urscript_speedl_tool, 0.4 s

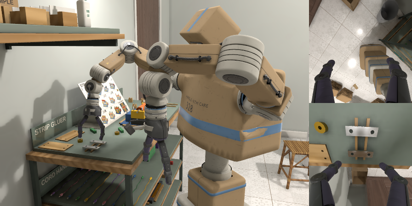R -310 465 1228, -7 97 -24, 96 0 -29, 95, tips 0 -56 146, 0 56 147. L 2 359 699, 0 100 0, -42 0 91, 126, tips 0 75 146, 0 -74 147. Base. Camera 1354, 0 24 97, 100 1 0

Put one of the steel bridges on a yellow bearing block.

speedl(in_tool([0.023, -0.002, 0.092, 0.00, -0.03, 0.00]), a=5) # right
rq_move(61) # right
set_thumb([0.000, 0.000, 0.000]) # right
set_index([0.000, 0.000, 0.000]) # right
speedl(in_tool([0.000, 0.000, 0.000, 0.00, 0.00, 0.00]), a=5) # left
rq_move(0) # left
set_thumb([0.000, 0.000, 0.000]) # left
set_index([0.000, 0.000, 0.000]) # left
set_base([0.000, 0.000, 0.000])
